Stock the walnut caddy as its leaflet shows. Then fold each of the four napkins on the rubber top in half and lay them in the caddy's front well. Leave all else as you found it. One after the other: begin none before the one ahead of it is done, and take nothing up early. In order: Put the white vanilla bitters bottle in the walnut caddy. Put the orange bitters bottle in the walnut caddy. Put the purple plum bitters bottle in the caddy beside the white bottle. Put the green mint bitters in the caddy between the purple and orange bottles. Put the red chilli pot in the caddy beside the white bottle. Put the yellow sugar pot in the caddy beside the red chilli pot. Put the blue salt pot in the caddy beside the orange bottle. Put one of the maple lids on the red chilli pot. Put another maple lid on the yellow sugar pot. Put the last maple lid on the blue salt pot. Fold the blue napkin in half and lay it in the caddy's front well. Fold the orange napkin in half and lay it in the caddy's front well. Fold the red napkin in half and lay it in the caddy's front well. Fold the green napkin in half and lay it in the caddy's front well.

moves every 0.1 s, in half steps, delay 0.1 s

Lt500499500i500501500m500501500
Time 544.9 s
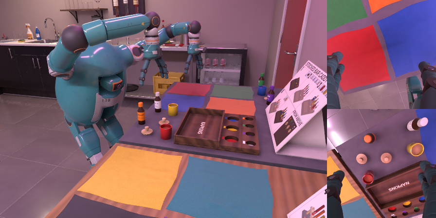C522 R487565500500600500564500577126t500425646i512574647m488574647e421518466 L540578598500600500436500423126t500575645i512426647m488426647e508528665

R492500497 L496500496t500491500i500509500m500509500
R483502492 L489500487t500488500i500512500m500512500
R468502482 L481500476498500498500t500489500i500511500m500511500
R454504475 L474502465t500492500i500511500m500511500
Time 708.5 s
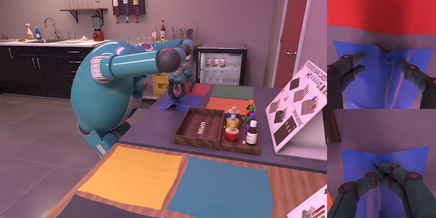C522 R514606546499600501405498531000t500495645i512504647m488501645e503540472 L525608590498600501595502469059t500539645i512463647m488463646e535551664

L501528492
L501524494
L500514496
hold
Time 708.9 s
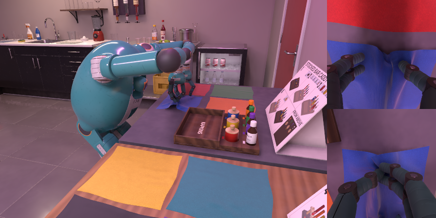C522 R514606546498600501405498531000t500495645i512504647m488501645e503540472 L526614589498600501595502469058t500539645i512463647m488463646e536554663

hold
hold
L500502500
hold
L500504500
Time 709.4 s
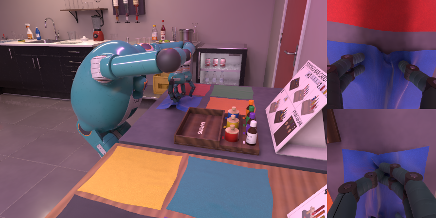C522 R514606546498600501405498531000t500495645i512504647m488501645e503540472 L526615589498600501595502469058t500539645i512463647m488463646e536555663

L500504500
L500504500
L500504500
L500504500
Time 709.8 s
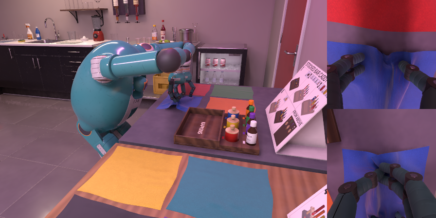C522 R514606546498600501405498531000t500495645i512504647m488501645e503540472 L526615589498600501595502469058t500539645i512463647m488463646e536555663

L500504500
L500504500
hold
L500504500
Lt500499501
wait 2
L500502500500500500500t500493500i500508500m500507500
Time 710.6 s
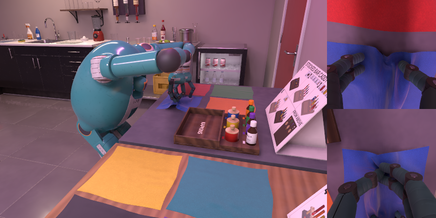C522 R514606546499600501405498531000t500495645i512504647m488501645e503540472 L526616589498600501595502469058t500538646i512463647m488463646e536556663

Lt500488500i500512500m500512500
L498504500500500500500t500488500i500512500m500512500
Lt500487500i500513500m500512500
Lt500497499i500513499m500512500
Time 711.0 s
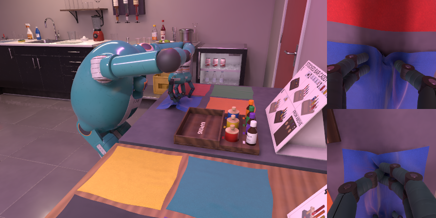C522 R514606546498600501405498531000t500495645i512504647m488501645e503540472 L526616588499600500595501469044t500531646i512470647m488472646e536556663

Lt500498499i500506499m500503500
Lt500485496i500511497m500508498
Lt500473490i500519493m500515494
Lt500467485i500524491m500522491
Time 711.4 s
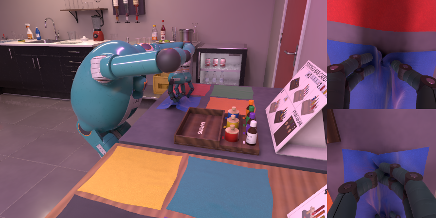C522 R514606546498600501405498531000t500495645i512504647m488501645e503540472 L525616589499600501595501469024t500522644i512479646m488482646e536556663

Lt500475488i500520492m500520492
Lt500487495i500512496m500513495
Lt500492498i500507498m500509497
Lt500496499i500505499m500507498
Lt500499501i500502500m500505499
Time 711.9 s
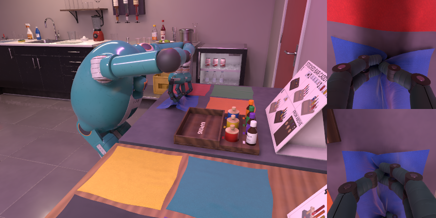C522 R514606546499600501405498531000t500495645i512504647m488501645e503540472 L525616589499600501595502469000t500504639i512492642m488492643e536556663

Lt500502502i500500501m500503500
Lt500497500i500504499m500507498
Lt500491496i500509497m500511496
Lt500490495m500511495
Lt500489495i500510496m500512495
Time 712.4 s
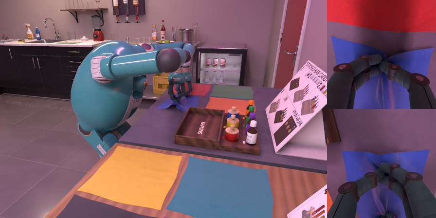C522 R514606546499600501405498531000t500495645i512504647m488501645e503540472 L525616589499600501595502469000t500505641i512493644m488492645e536556663

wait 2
L500498500i500510496
L500494500
L500490500t500489495m500513495
L500486500
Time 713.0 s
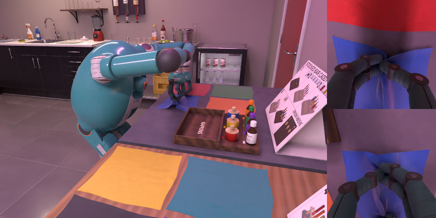C522 R514606546498600501405498531000t500495645i512504647m488501645e503540472 L525615589498600501595502469000t500505641i512493644m488492645e536556663

L500482500t500488494
L500480500i500511496m500513494
L502478500t500487494
L500478500i500511495
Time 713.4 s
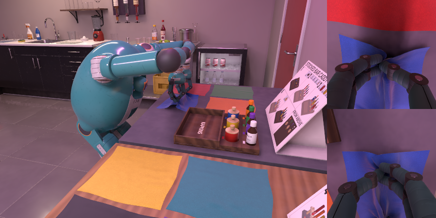C522 R514606546498600501405498531000t500495645i512504647m488501645e503540472 L525611589499600501595501469000t500505642i512493645m488493645e536554663

L500478500i500511495m500514494
L500480500t500487493i500512495
L500488500m500515493
Lt500486492i500512494
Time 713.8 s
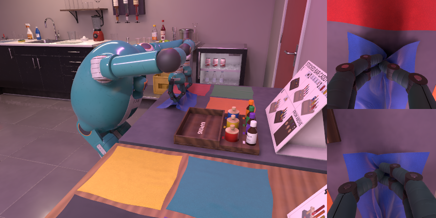C522 R514606546499600501405498531000t500495645i512504647m488501645e503540472 L526607589499600500595501469000t500504642i512494645m488493646e536551663

Li500512494
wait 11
R500492500 L500492500
R500484500 L500484500
R500474500 L502474500
R500466500 L500464500
